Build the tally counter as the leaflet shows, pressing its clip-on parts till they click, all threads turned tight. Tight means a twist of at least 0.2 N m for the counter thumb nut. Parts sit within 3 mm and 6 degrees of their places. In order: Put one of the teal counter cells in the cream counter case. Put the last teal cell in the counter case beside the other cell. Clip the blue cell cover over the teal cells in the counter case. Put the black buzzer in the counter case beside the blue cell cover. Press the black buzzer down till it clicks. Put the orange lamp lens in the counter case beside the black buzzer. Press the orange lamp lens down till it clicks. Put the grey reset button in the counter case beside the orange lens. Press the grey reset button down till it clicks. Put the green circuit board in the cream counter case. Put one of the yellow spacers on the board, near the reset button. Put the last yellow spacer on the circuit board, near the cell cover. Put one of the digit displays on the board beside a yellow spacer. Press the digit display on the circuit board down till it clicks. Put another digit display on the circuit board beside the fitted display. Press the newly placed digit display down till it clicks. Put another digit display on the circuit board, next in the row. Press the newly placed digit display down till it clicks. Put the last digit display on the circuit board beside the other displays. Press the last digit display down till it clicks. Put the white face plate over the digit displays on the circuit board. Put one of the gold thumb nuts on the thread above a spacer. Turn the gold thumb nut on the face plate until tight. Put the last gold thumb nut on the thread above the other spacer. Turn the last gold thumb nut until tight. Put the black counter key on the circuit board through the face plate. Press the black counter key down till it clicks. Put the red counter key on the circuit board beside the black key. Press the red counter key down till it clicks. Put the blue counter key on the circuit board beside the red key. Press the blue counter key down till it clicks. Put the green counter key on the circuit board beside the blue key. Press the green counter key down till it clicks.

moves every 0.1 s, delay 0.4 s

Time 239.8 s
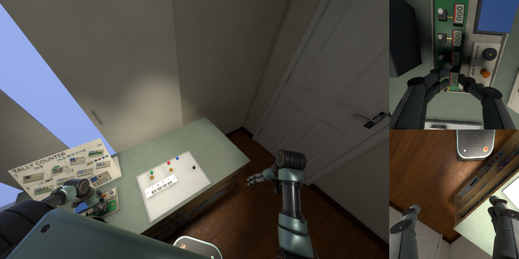C546 R586662312500600500403500523126t500425646i512574647m488574647e570630238 L369706301502600496451505587011t500514645i512486646m488485646e375595245 E514546

L501506499
L500506499
L501505499
L501503498
hold
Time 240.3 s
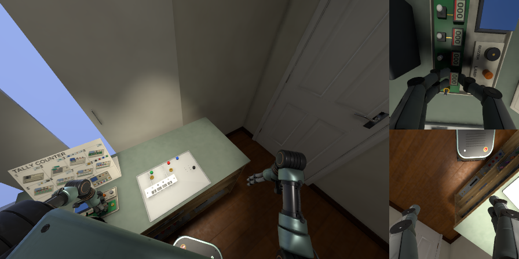C546 R586662312500600500403500523126t500425646i512574647m488574647e570630238 L369709301503600496451505587011t500514645i512486646m488485646e377598244 E514546

hold
hold
hold
hold
L500500499t500485494i500513495m500513495
L500498500t500499500i500501500m500501500
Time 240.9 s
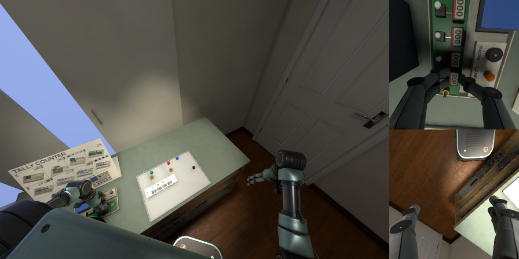C546 R586662312500600500403500523126t500425646i512574647m488574647e570630239 L369710301502600496452505587011t500514645i512486646m488485646e378599245 E514546

Lt500501500i500499500m500499500
L499499500t500503500i500498500m500498500
L499498500t500503499i500497499m500497499
L500496500t500503500m500497500
L501494499t500502500i500498500m500497500
L501492498
L502490495t500502500m500499500
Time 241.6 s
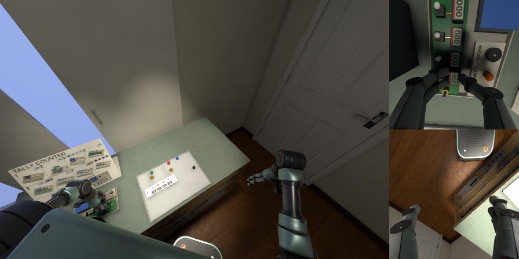C546 R586662312500600500403500523126t500425646i512574647m488574647e570630239 L369710301503600496452505587018t500517645i512482647m488482647e378599245 E514546

L504490492501500501500
L508493487502500501500
L509496486502500501500t500501500i500499500
L507500489
L503502494501500500500
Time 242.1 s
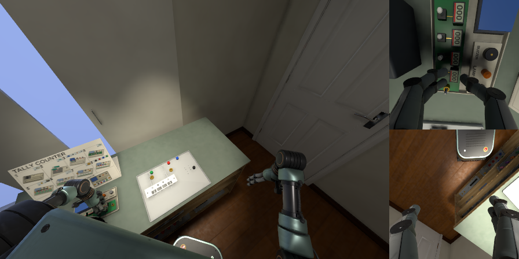C546 R586662312500600500403500523126t500425646i512574647m488574647e570630238 L370706300502600496451504587023t500520645i512481646m488480647e375594244 E514546

L501505497
L500507499
L501509499
L501512498t500503502
L501515497
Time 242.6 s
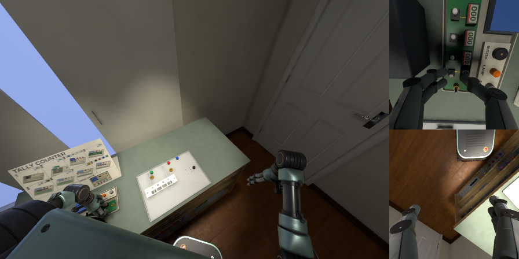C546 R586662312500600500403500523126t500425646i512574647m488574647e570630239 L372707296501600498451502587023t500520645i512480646m488480647e373592241 E514546

L501516497t500506504
Lt500508505
Lt500510506
L502515495t500511506
Lt500512507
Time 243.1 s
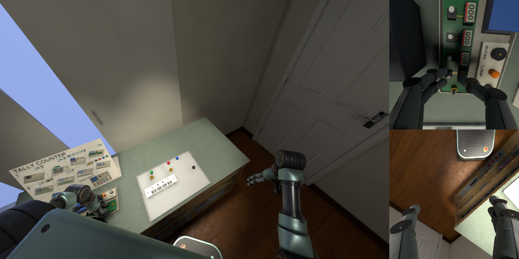C546 R586662312500600500403499523126t500425646i512574647m488574647e569630240 L370708298499600500452499588019t500516642i512480646m488480647e374595242 E514546

L502514495t500513507
L502510495t500514508
L502506495t500515508
L501502497t500514507
L500499498t500513505
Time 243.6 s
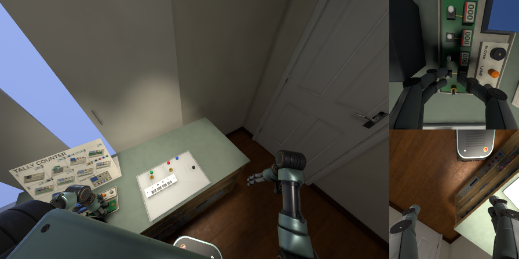C546 R585662312500600500403499523126t500425646i512574647m488574647e569630240 L370708298499600501452499588020t500517642i512480646m488480647e374594242 E514546

L500498499
L500496501t500511502
L500491501
L500486499t500498498
L500486498t500491496
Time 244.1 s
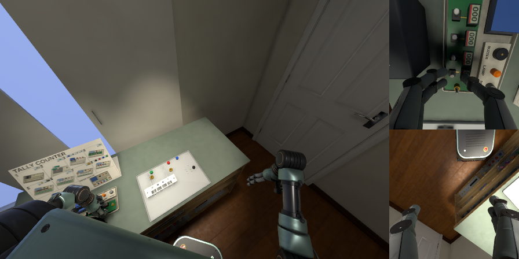C546 R586662312500600500403500523126t500425646i512574647m488574647e570630239 L372706296501600499451501587028t500525649i512480646m488480647e372590241 E514546

L501490498500500500500t500490496
hold
L501498499
hold
hold
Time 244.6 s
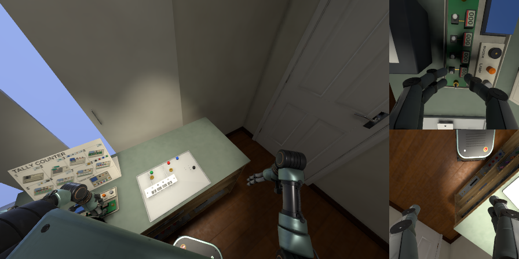C546 R586662312500600500403500523126t500425646i512574647m488574647e570630239 L372701296501600498451502587028t500524646i512480646m488480647e369583244 E514546

L507499502500491500500
L515498505500481500500
L526498511500468500500
L535498515500457501500
L541497518501451501500
L545497520501448501500
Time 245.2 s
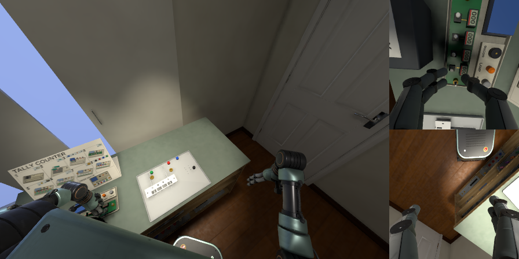C546 R586662312500600500403500523126t500425646i512574647m488574647e570630238 L375701297501600498441502581025t500522645i512480646m488480647e370584244 E514546

L546497521500447500500
L546497521500447500500
L547497521500446500500
L548498521500445500500
L547498521500445500500
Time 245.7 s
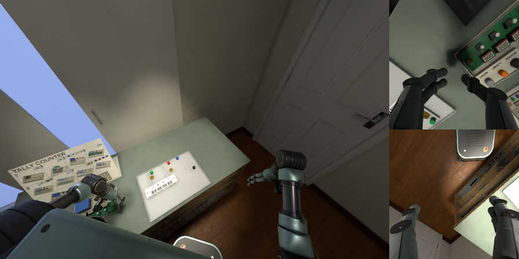C546 R586662312500600500403500523126t500425646i512574647m488574647e570630238 L395700307501600500400501509025t500522645i512480646m488480647e379600241 E514546

L547497522500445501500
L547497522500445501500
L548497522500445500500
L544498519500446500500
L538498517500446500500
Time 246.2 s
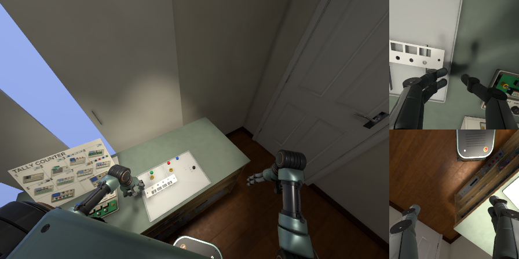C546 R586662312500600500403500523126t500425646i512574647m488574647e570630238 L419699319500600500435500424025t500522645i512480646m488480647e399620244 E514546

L530498513500451500500
L524498511500458500500
L516499507500470500500
L510499504501481500500
L504499501501491500500
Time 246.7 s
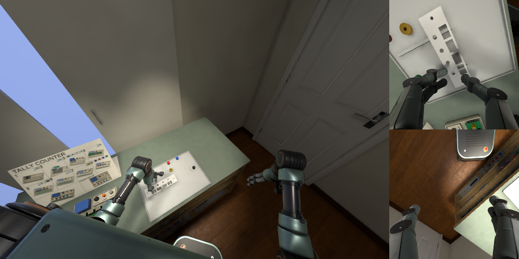C546 R586662311500600500403500523126t500425646i512574647m488574647e570630238 L438698328500600500515500401025t500522645i512480646m488480647e418629250 E514546

hold
L500499499
hold
hold
hold
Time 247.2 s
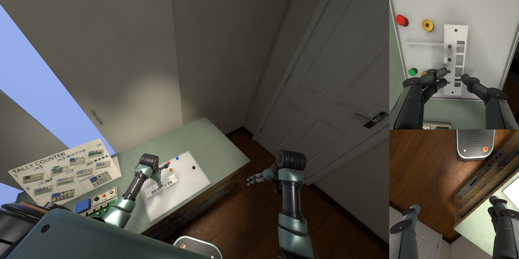C546 R586662311500600500403500523126t500425646i512574647m488574647e570630238 L444698331500600500552500415025t500522645i512480646m488480647e427631254 E514546

hold
hold
L499500499
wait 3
Lt500501500i500499500m500499500
Lt500510503i500490503m500490503
Lt500529506i500472505m500471505
Lt500542502i500458502m500458502
Lt500540497i500458497m500459497
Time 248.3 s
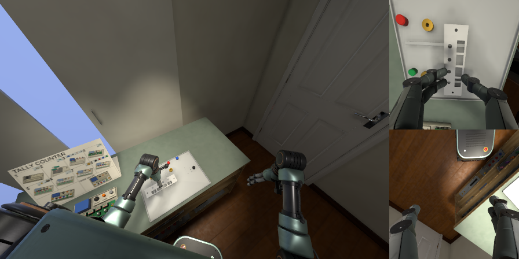C546 R586662311500600500403500523126t500425646i512574647m488574647e570630238 L444698331500600500552500415025t500522645i512479646m488479647e427631254 E514546

Li500471495m500472495
Lt500515496i500486496
Lt500507498
Lt500503499
Lt500494500i500505500m500505500
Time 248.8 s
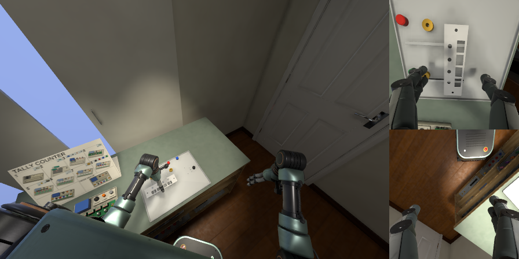C546 R586662311500600500403500523126t500425646i512574647m488574647e570630238 L444698331500600500552500415120t500569647i512431648m488432648e427631254 E514546

L500500499t500488500i500512500m500512500
Lt500489500i500511500
L500502499t500490499i500511499m500510499
L500503499t500493499i500511499m500510499
L500503499t500494500i500511500m500511500
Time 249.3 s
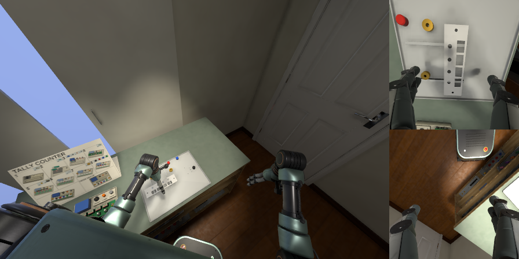C546 R586662311500600500403500523126t500425646i512574647m488574647e570630238 L444699331500600500552500415119t500569646i512433647m488432647e427631254 E514546

L500503499t500495500i500512500m500512500
L500503499t500494500i500513495m500512497
L500503499t500492500i500509497m500511495
L500503499t500491500i500505496m500506496
L500503499t500491498m500502497
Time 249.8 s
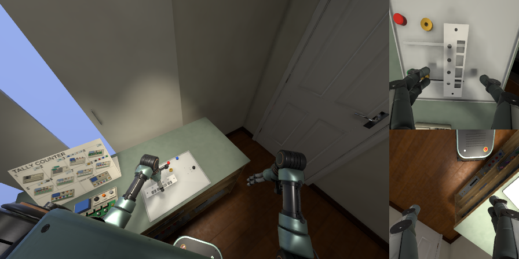C546 R586662311500600500403500523126t500425646i512574647m488574647e570630238 L444700331500600500552500415090t500557646i512450647m488449647e427631254 E514546

L500503499t500492496i500500499m500500499
L500503499t500494500i500507498m500507498
L500504499t500497496i500500499m500500499
L500503499i500499500m500499500
L500503499
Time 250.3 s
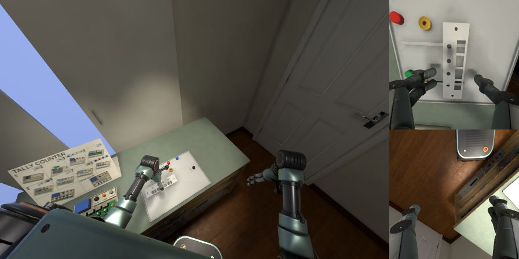C546 R586662311500600500403500523126t500425646i512574647m488574647e570630238 L444702331500600500552500415067t500544644i512460642m488460642e428631254 E514546

L500503499
L500503499
L500503499499500500500
L500503499
L500502499
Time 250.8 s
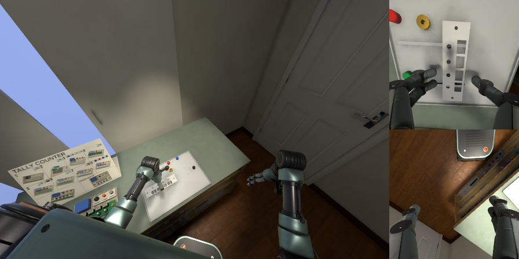C546 R586662311500600500403500523126t500425646i512574647m488574647e570630238 L444704331500600500552500415063t500541640i512461641m488461641e428631254 E514546

L500501499
L500501499
hold
hold
hold
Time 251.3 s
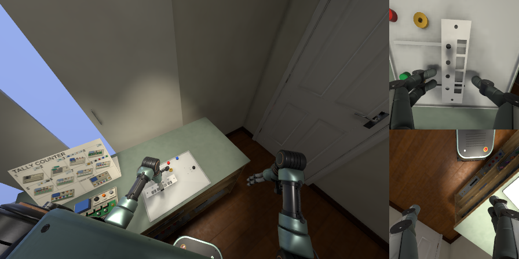C546 R586662311500600500403500523126t500425646i512574647m488574647e570630238 L444706331500600499552500415063t500541640i512461641m488461641e429631255 E514546

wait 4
L501504500501500499500
L501510501
L501514501
L501516500
L500513499
L500509499
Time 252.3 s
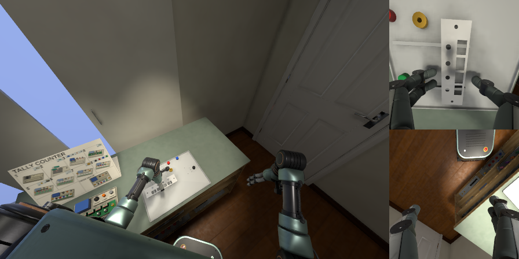C546 R586662311500600500403500523126t500425646i512574647m488574647e570630238 L445709331501600500552500415063t500541640i512461641m488461641e429631255 E514546

L500505499
L500503499t500499497i500501497m500501497
L499502499t500496500i500502500m500503500
L500502499t500499499i500503496m500503496
L500502499t500497498i500501500m500501500
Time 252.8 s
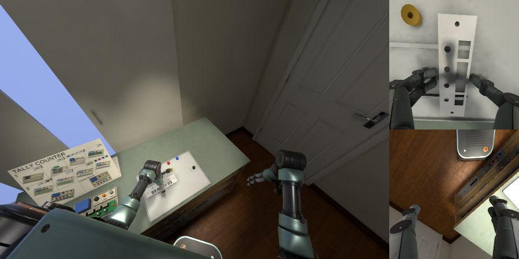C546 R586662311500600500403500523126t500425646i512574647m488574647e570630238 L445715331501600500552500415063t500541640i512461641m488461641e431631257 E514546

L500501500t500493499i500506499m500505499
Lt500501499i500501497m500500497
Lt500498499i500501499m500501499
Lt500491498i500506499m500507499
Lt500481496i500512499m500513499
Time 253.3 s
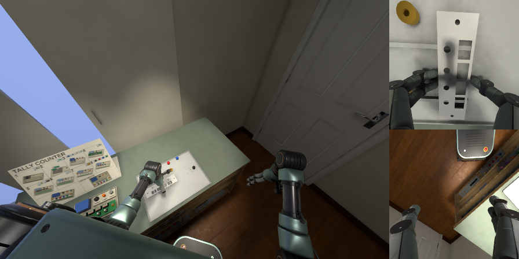C546 R586662311500600500403500523126t500425646i512574647m488574647e570630238 L445716331501600500552500415055t500536637i512464639m488464639e431631257 E514546

Lt500480494i500516497m500516497
Lt500482494i500515495m500515495
Lt500489495i500510496m500510496
L499502498t500488494
L499501498t500487494i500510496m500510496
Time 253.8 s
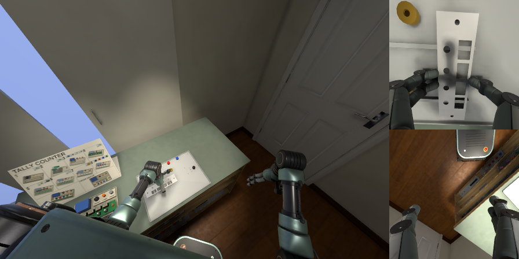C546 R586662311500600500403500523126t500425646i512574647m488574647e570630238 L445716332501600500552500415050t500533637i512466638m488466638e431631257 E514546

L499498498t500486493i500511495m500511495
L500496498t500485492m500511494
L500492498t500484492i500512494m500512494
L500489498
L500485499t500483491i500513494m500513494
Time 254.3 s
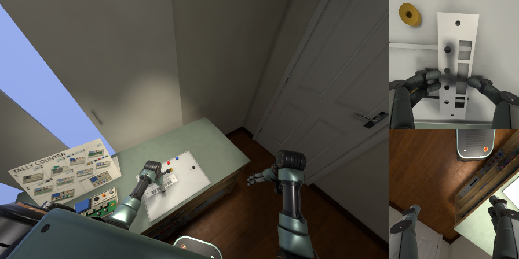C546 R586662311500600500403500523126t500425646i512574647m488574647e570630238 L445715332500600500552500415046t500532636i512469636m488469636e431631257 E514546

L500482499
L500477499
L500474499
L500479499
L500487499
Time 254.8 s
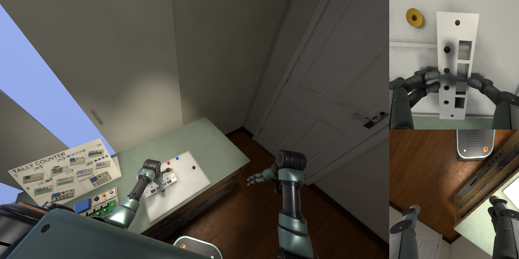C546 R586662311500600500403500523126t500425646i512574647m488574647e570630238 L445710331500600500552500415047t500532634i512468635m488468635e430631255 E514546

L499494499
hold
hold
hold
hold
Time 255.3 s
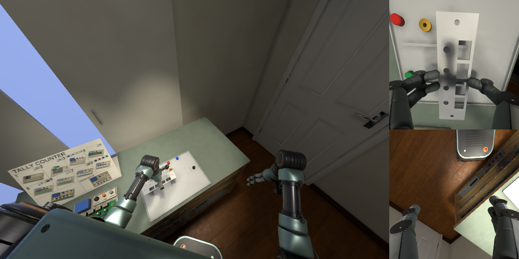C546 R586662311500600500403500523126t500425646i512574647m488574647e570630238 L445701331501600500552500415047t500532634i512468634m488468634e428631254 E514546

L497499497500509500500
L492499495500519500500
L484499492500534500500
L478499489501547500500
L473499487501554500500
L472499486500555500500
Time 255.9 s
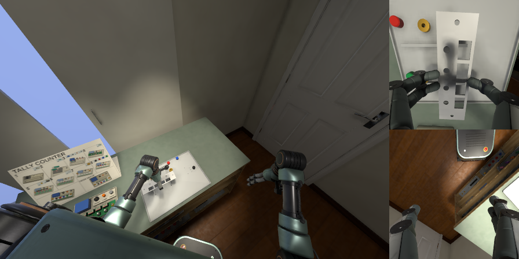C546 R586662311500600500403500523126t500425646i512574647m488574647e570630238 L443701331500600500541500409047t500532634i512468634m488468634e426631253 E514546

L471499486500555500500
L472500487500554500500
L472499486501555500500
L473499487501554500500
L472499486500555500500
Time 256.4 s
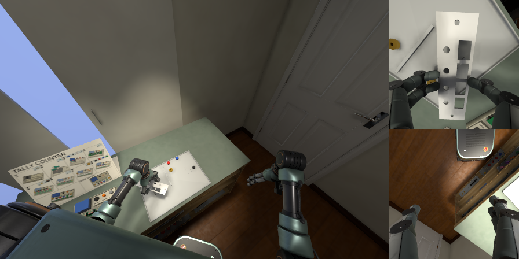C546 R586662311500600500403500523126t500425646i512574647m488574647e570630238 L431701325501600500454500411047t500532634i512468634m488468634e413627249 E514546

L472499486500556500500
L473499486500555500500
L473499487500554500500
L476499488500554500500
L479499489500553500500
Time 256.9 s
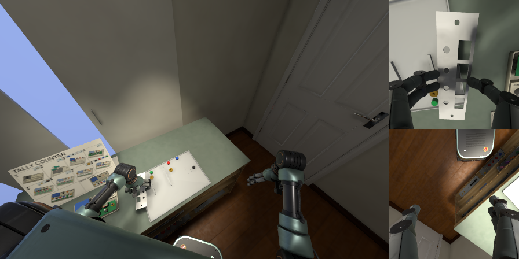C546 R586662311500600500403500523126t500425646i512574647m488574647e570630238 L416701318501600500401501488047t500532634i512468634m488468634e398619244 E514546

L483499491500547500500
L487499493500539500500
L492499495500527500500
L494499496500516500500
L490499494500507500500
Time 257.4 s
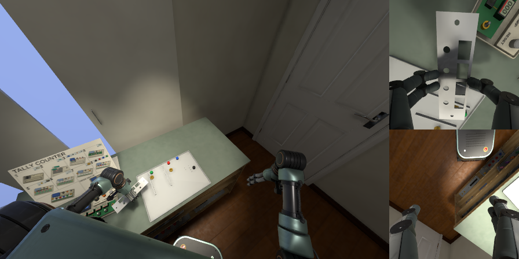C546 R586662312500600500403500523126t500425646i512574647m488574647e570630238 L404701313501600499431501572047t500532634i512468634m488468634e387610242 E514546

L482501491500502500500
L467503483
L454505477
L444506473
L443506473
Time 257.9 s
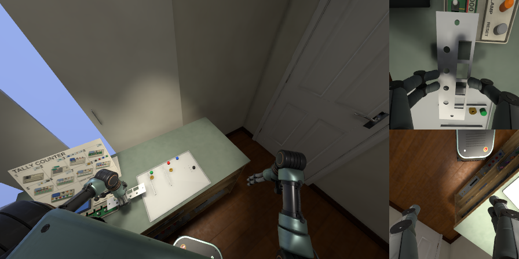C546 R586662312500600500403500523126t500425646i512574647m488574647e570630238 L399701310501600499453501588047t500532634i512468634m488468634e384607242 E514546

L447504475
L454503478
L464503482
L473502486
L482501490
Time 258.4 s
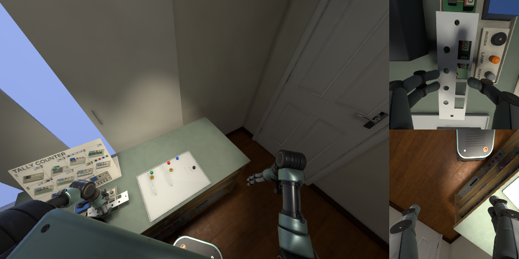C546 R586662312500600500403500523126t500425646i512574647m488574647e571630238 L372705298501600499453502588047t500532634i512468634m488468634e373590242 E514546

L490500494
hold
L500499498
hold
hold
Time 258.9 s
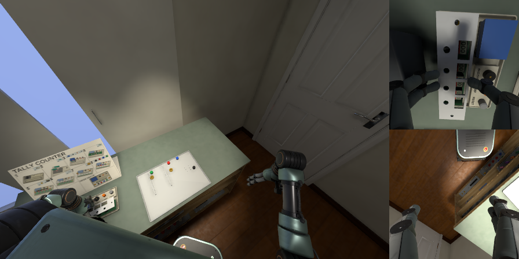C546 R586662312500600500403500523126t500425646i512574647m488574647e570630238 L359707292501600499453502588047t500532634i512468634m488468634e371587242 E514546

hold
hold
hold
L501498499
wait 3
L502500498
L502501498500501500500
hold
hold
L501500499
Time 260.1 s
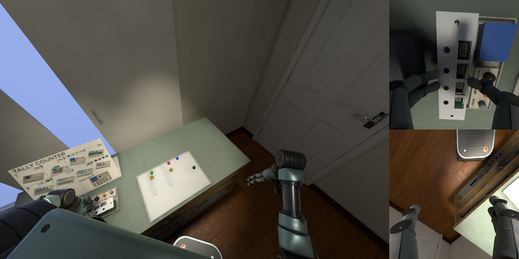C546 R586662312500600500403500523126t500425646i512574647m488574647e570630238 L359707291501600499453502588047t500532634i512468634m488468634e371587242 E514546

L501501499
L501502499
L501502499
hold
hold
